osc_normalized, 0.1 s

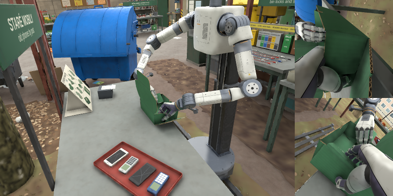R 465 -82 846, -4 20 -98, -26 95 20, 61, tips 16 29 124, 19 106 122, 2 105 124, -13 98 120, -27 92 108. L 476 152 831, 69 -6 -73, 9 100 1, 0, tips 15 -37 124, 20 -49 125, 5 -48 125, -12 -48 121, -27 -49 110. Base. Camera 865 1117 1499, -26 -85 -45, -94 32 -6

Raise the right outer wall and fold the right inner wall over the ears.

[-0.001, 0.000, 0.004, 0.030, 0.019, 0.001, 0.03, 0.000, 0.000, 0.000, 0.000, 0.000, 0.000, 0.000, 0.000, 0.000, 0.000, 0.000, 0.000, 0.000, 0.000, 0.000, 0.000, 0.000, 0.000, 0.000, 0.000, 0.000, 1.00, 0.000, 0.000, 0.000, 0.000, 0.000, 0.000, 0.000, 0.000, 0.000, 0.000, 0.000, 0.000, 0.000, 0.000, 0.000, 0.000, 0.000, 0.000]
